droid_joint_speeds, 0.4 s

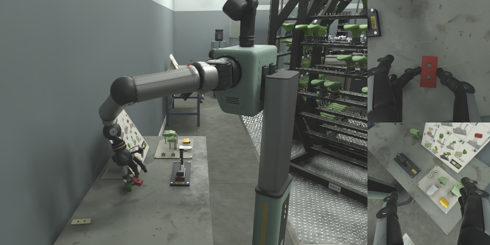R joints 95 77 -96 110 -59 27 141, 497 -284 332, 13 61 -78, 98 -20 1, 126, tips 0 -75 145, 23 74 147, 0 74 147, -23 74 147. L joints 86 62 -116 95 -74 13 52, 385 390 130, -34 -12 -93, -35 94 0, 26, tips 0 23 144, 23 -78 145, 0 -21 146, -23 -78 145. Torso joints 928. Base. Camera -428 1234 773, 52 -79 -32, -84 -54 -1

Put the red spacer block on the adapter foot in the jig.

[0.00, 0.00, 0.00, 0.00, 0.00, 0.00, 0.00, 0.00, 0.000, 0.000, 0.000, 0.000, 0.000, 0.000, 0.000, 0.000, 0.000, 0.000, 0.000, 0.000, -0.22, 0.17, 0.32, 0.47, 0.29, -0.04, 1.44, 0.91, 0.000, 0.000, 0.000, 0.000, 0.000, 0.000, 0.000, 0.000, 0.000, 0.000, 0.000, 0.000, 0.000, 0.000, 0.000, 0.000]
